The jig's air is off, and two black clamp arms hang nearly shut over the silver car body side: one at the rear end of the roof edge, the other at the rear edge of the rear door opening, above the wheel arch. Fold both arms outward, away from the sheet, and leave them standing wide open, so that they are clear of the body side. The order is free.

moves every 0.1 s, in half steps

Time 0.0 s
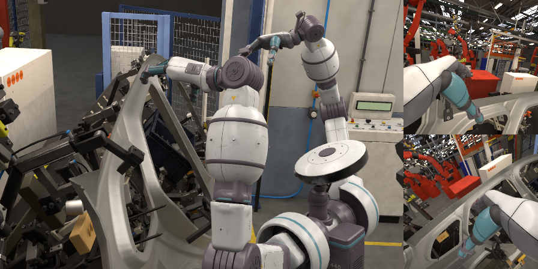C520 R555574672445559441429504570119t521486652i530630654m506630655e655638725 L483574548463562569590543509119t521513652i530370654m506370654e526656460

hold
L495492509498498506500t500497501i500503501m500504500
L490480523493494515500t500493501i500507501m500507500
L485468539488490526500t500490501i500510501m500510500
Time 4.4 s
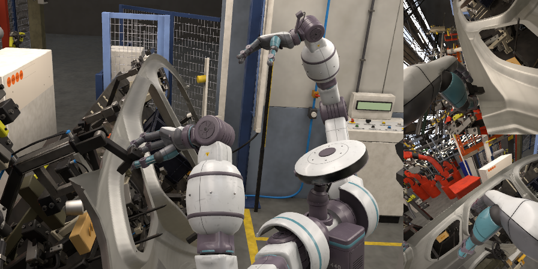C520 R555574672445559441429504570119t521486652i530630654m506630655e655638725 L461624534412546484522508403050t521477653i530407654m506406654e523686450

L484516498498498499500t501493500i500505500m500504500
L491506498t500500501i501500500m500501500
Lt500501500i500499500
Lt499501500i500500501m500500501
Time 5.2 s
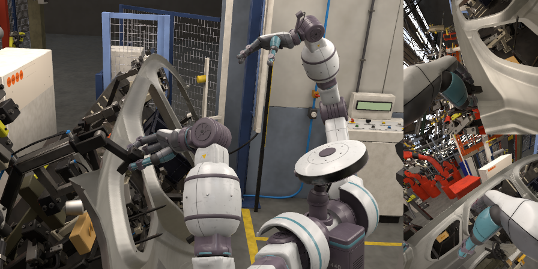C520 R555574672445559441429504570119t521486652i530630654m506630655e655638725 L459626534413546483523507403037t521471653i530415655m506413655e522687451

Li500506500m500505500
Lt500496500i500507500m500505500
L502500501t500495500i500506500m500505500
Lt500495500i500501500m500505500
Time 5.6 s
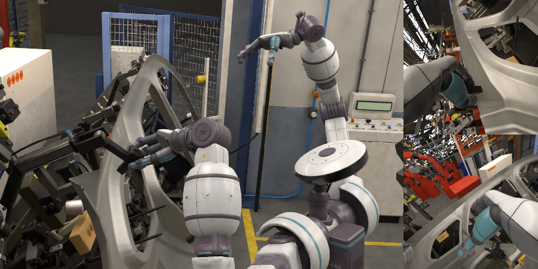C520 R555574672445559441429504570119t521486652i530630654m506630655e655638725 L460626534413546483523507403028t521468654i530420655m506419655e522687451

Lt500500499m500505500
Lt500492498i500508498m500502499
Lt501481494i499516495m500505497
Lt503469491i499522493m500509496
Lt503467489i499522492m500510496
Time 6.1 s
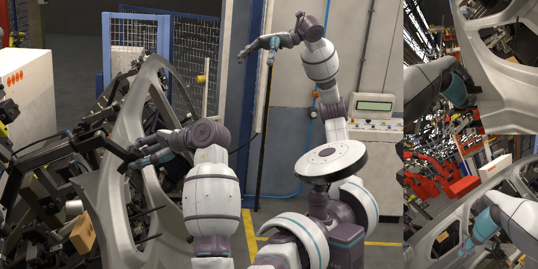C520 R555574672445559441429504570119t521486652i530630654m506630655e655638725 L459626534413546483523507403024t522465653i530422655m506421654e522688451

Lt503469490i500522492
Li500523492
hold
hold
L507492501498498499500
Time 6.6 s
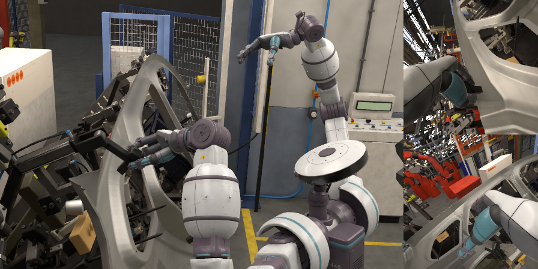C520 R555574671445559441429504570119t521486652i530630654m506630655e655638725 L459626534413546484522508403023t522465653i531422655m506421654e521688451

L517480498
L525466497498498499500
L534452496498498499500
L538444494498498499500
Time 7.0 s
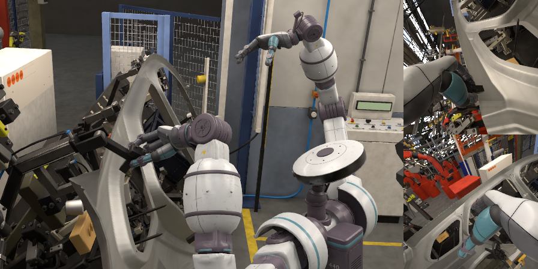C520 R553575671445560441429504570119t521486652i530630654m506630655e655638725 L461622534414548485521507402024t525465653i531422655m506421654e524683450

L536438493500496500500
L532434495500496500500
L528432494
L526418492500498503500
